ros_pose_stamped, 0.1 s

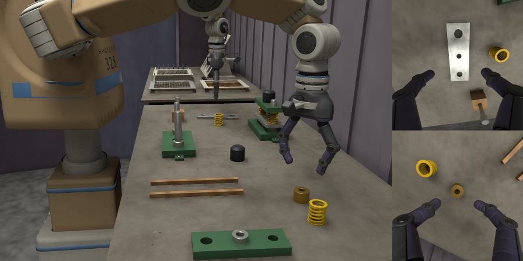R 506 -354 85, 0 0 -100, -57 82 0, 55, tips 0 -36 146, 0 36 146. L 440 314 97, 0 0 -100, -19 -98 0, 79, tips 0 48 146, 0 -48 147. Base. Camera 214 -995 360, 11 95 -30, 99 -11 0
right_pose: {position: {x: 0.5065, y: -0.3540, z: 0.0849}, orientation: {x: 0.300, y: -0.954, z: -0.001, w: 0.000}}
right_gripper: {position: 0.0555}
right_thumb: {thumb_x: 0.0000, thumb_y: -0.0364, thumb_z: 0.1458}
right_index: {index_x: 0.0000, index_y: 0.0357, index_z: 0.1463}
left_pose: {position: {x: 0.4397, y: 0.3142, z: 0.0966}, orientation: {x: 0.995, y: -0.096, z: 0.002, w: 0.001}}
left_gripper: {position: 0.0792}
left_thumb: {thumb_x: 0.0000, thumb_y: 0.0481, thumb_z: 0.1456}
left_index: {index_x: 0.0000, index_y: -0.0477, index_z: 0.1467}
base: {forward: 0.0000, left: 0.0000, turn_left: 0.000}

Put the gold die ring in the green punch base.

right_pose: {position: {x: 0.5065, y: -0.3543, z: 0.0807}, orientation: {x: 0.300, y: -0.954, z: -0.001, w: 0.000}}
right_gripper: {position: 0.0557}
right_thumb: {thumb_x: 0.0000, thumb_y: -0.0362, thumb_z: 0.1457}
right_index: {index_x: 0.0000, index_y: 0.0361, index_z: 0.1464}
left_pose: {position: {x: 0.4397, y: 0.3141, z: 0.0966}, orientation: {x: 0.995, y: -0.096, z: 0.001, w: 0.001}}
left_gripper: {position: 0.0797}
left_index: {index_x: 0.0000, index_y: -0.0483, index_z: 0.1464}
base: {forward: 0.0002, left: 0.0001, turn_left: 0.000}
